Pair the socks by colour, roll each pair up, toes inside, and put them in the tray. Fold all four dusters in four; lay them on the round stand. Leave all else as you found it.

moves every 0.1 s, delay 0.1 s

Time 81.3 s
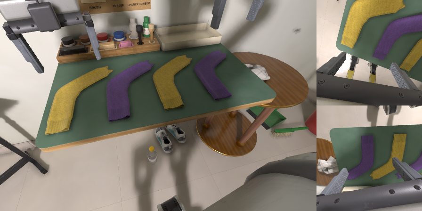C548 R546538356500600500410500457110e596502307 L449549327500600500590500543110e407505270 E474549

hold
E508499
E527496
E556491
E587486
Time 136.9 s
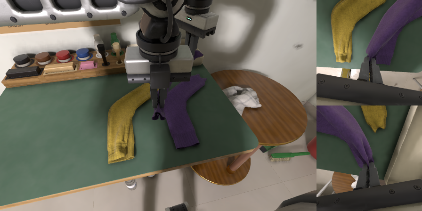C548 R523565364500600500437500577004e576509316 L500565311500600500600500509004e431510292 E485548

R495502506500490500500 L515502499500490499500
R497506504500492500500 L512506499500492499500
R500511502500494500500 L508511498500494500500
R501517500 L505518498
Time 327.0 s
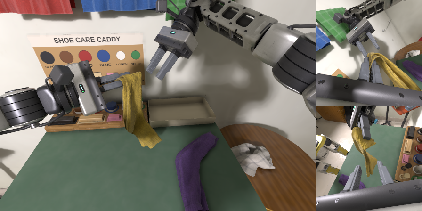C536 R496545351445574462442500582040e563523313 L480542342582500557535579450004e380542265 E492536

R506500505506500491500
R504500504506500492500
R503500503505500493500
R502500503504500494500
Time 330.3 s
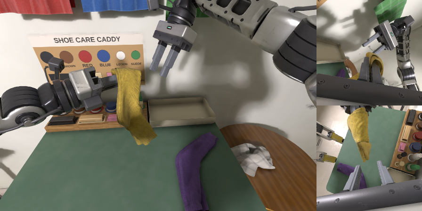C536 R498545354459587472442500582040e560517312 L481542342582500558537424447004e380542265 E492536

L500500500472500480500
Re500500499 L500500500473500480500e500491501
L500500500473500480500e498486502
L500499500472500480500e500490501
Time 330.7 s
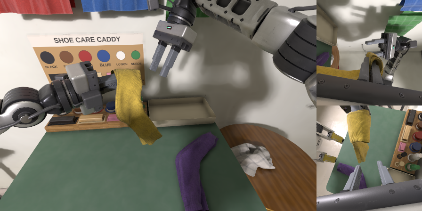C536 R498545354459587472442500582040e560517312 L481542342582500557510402485004e380540265 E492536

L500500500472500480500e500494501
L500500500472500480500e500495500
L500499500472500480500e500495500
L500500500472500480500e501497500
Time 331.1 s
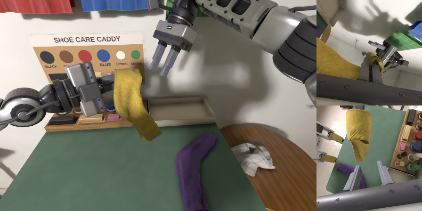C536 R498545354459587472442500582040e560517312 L481542342582500558477408532004e380536266 E492536

L500500500472500480500e501500500
L500500500472500479500e501501500
L500500500472500479500e500499500
L500500500472500480500e500498500
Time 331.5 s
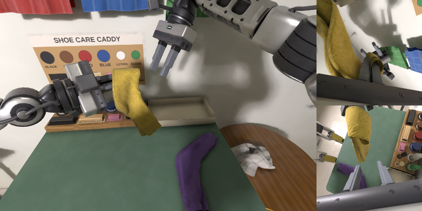C536 R498545354459587472442500582040e560517312 L481542342582500558456435562004e380536266 E492536

L500500500472500480500e499499499
L500500500472500479500e500501499
L499500500472500480500e500500499
L499500501477500484500e500499499
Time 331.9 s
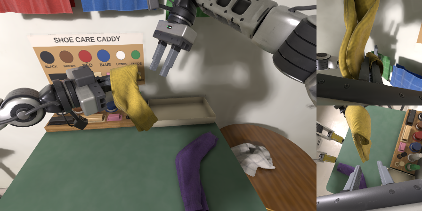C536 R498545354459587472442500582040e560517312 L481542342582500558443481580004e380536266 E492536

L500500501484500489500
L500500500492500494500e500500500
hold
hold
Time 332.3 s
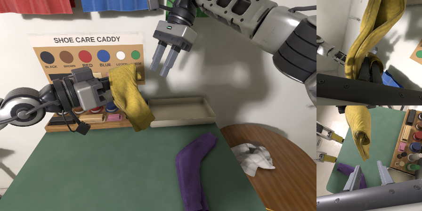C536 R498545354459587472442500582040e560517312 L481542342582500558443512581004e380536266 E492536

hold
hold
hold
hold
